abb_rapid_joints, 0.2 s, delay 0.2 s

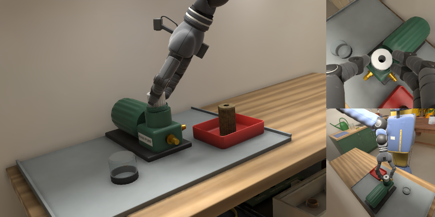R joints 133 18 -117 114 -52 -1 -106, 778 78 163, 52 21 -83, 39 -92 1, 42, tips 0 -33 177, 15 32 179, -15 31 178. Torso joints 463. Base. Camera 284 685 350, 60 -75 -28, -80 -60 -11
MoveAbsJ [133.4,18.4,-117.0,114.4,-52.4,-0.6,-106.3], vmax, fine, tool0;
g_MoveTo 42.0;
Set_thumb [0.0,-32.8,176.7];
Set_index [15.2,31.9,178.6];
Set_middle [-15.2,31.4,178.1];
Set_torso [462.5];
Set_base [0.0,0.0,0.0];

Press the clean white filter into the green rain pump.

MoveAbsJ [135.4,17.5,-114.9,112.6,-53.8,6.6,-110.8], vmax, fine, tool0;
g_MoveTo 79.9;
Set_thumb [0.0,-51.8,176.8];
Set_index [15.2,50.9,177.7];
Set_middle [-15.2,50.6,178.1];
Set_base [0.1,0.1,0.0];
